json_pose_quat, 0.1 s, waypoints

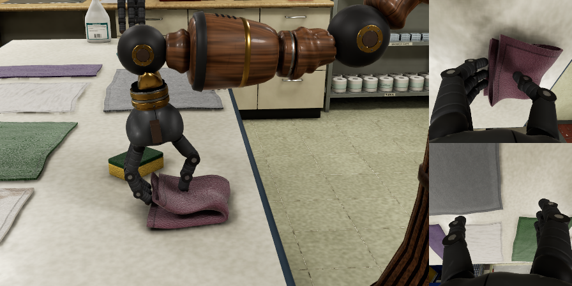R 699 -237 234, 0 0 -100, 0 100 0, 126, tips 0 -75 145, 23 74 147, 0 74 147, -23 74 147. L 628 296 40, -10 -1 -99, -99 -9 10, 45, tips 0 32 145, 23 -30 146, 0 -30 146, -23 -30 146. Camera 606 1095 433, -7 -93 -37, -100 8 -1
{"right": {"position": [0.699, -0.237, 0.234], "rotation": [0.000, 0.000, -1.000, 0.000], "gripper": 0.126, "thumb": [0.000, -0.075, 0.145], "index": [0.023, 0.074, 0.147], "middle": [0.000, 0.074, 0.147], "ring": [-0.023, 0.074, 0.147]}, "left": {"position": [0.628, 0.296, 0.040], "rotation": [0.039, 0.737, -0.674, -0.033], "gripper": 0.045, "thumb": [0.000, 0.032, 0.145], "index": [0.023, -0.030, 0.146], "middle": [0.000, -0.030, 0.146], "ring": [-0.023, -0.030, 0.146]}}

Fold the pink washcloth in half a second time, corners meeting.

{"right": {"position": [0.699, -0.237, 0.233]}, "left": {"position": [0.633, 0.297, 0.039], "rotation": [0.023, 0.737, -0.675, -0.018], "thumb": [0.000, 0.032, 0.144], "middle": [0.000, -0.031, 0.146], "ring": [-0.023, -0.031, 0.146]}}
